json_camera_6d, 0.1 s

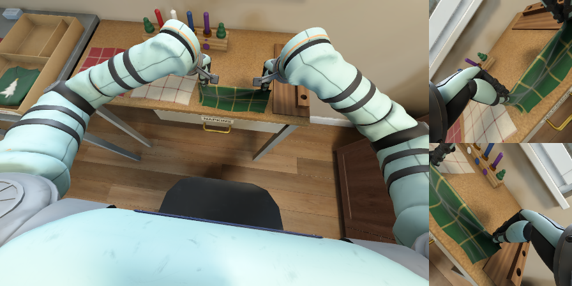R 156 -176 472, 3 37 93, -1 -93 37, 0, tips 12 35 106, 17 43 106, 2 42 106. L -31 -197 485, 1 36 93, -29 89 -34, 0, tips 12 -31 105, 18 -41 105, 3 -42 105. Base. Head 7 59. Camera 1259, -3 -31 -95
{"right": {"position": [0.156, -0.176, 0.472], "rotation": [-1.000, 0.022, 0.019, -0.013, -0.929, 0.369], "gripper": 0.000, "thumb": [0.012, 0.035, 0.106], "index": [0.017, 0.043, 0.106], "middle": [0.002, 0.042, 0.106]}, "left": {"position": [-0.031, -0.197, 0.485], "rotation": [0.956, 0.270, -0.116, -0.294, 0.894, -0.339], "gripper": 0.000, "thumb": [0.012, -0.031, 0.105], "index": [0.018, -0.041, 0.105], "middle": [0.003, -0.042, 0.105]}, "base": [0.000, 0.000, 0.000], "head": [0.127, 1.033]}

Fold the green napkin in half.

{"right": {"position": [0.159, -0.184, 0.488], "rotation": [-1.000, 0.021, 0.019, -0.012, -0.919, 0.394], "gripper": 0.000, "thumb": [0.014, 0.050, 0.101], "index": [0.016, 0.033, 0.102], "middle": [0.003, 0.037, 0.104]}, "left": {"position": [-0.029, -0.205, 0.501], "rotation": [0.956, 0.270, -0.115, -0.294, 0.883, -0.366], "gripper": 0.000, "thumb": [0.014, -0.045, 0.100], "index": [0.017, -0.034, 0.103], "middle": [0.003, -0.039, 0.103]}, "base": [0.000, 0.000, 0.000], "head": [0.127, 1.033]}
